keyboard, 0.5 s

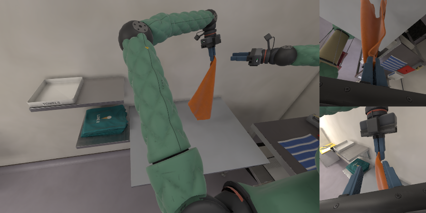R 398 321 751, -83 24 50, 51 1 86, 43. L 317 368 827, 27 92 -30, 82 -6 56, 3. Base. Camera 966, 1 67 74, 100 -2 0

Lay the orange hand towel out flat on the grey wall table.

R> d35 f38 s21 e14 z8 L> a22 r41 w18 i10 q3 j7 x3
